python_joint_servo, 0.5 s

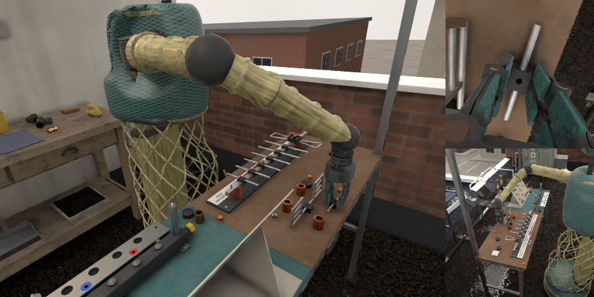R joints 95 30 53 84 -81 -56 -28, 825 -178 30, 0 0 -100, 97 -22 0, 27. Torso joints 809. Base. Camera 888 -1019 616, -46 77 -44, 87 49 -5
arm.servo_j([1.658, 0.528, 0.918, 1.462, -1.407, -0.975, -0.485])
arm.gripper.move(0.027)
torso.move(0.809)
base.move(0.000, 0.000, 0.000)

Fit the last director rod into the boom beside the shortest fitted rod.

arm.servo_j([1.691, 0.536, 0.914, 1.488, -1.394, -0.988, -0.471])
arm.gripper.move(0.013)
